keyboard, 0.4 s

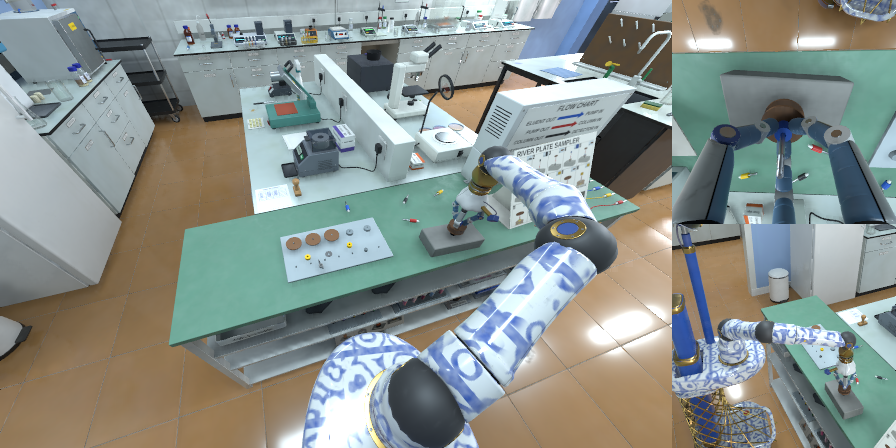R 425 615 573, 2 100 5, -97 1 24, 15, tips 0 -16 145, 13 7 146, -14 8 146. Base. Camera 732, 0 74 67, 100 0 0

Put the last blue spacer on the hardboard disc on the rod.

> r18 z6 thumb 0 -5 1 index 5 3 2 middle -5 3 1
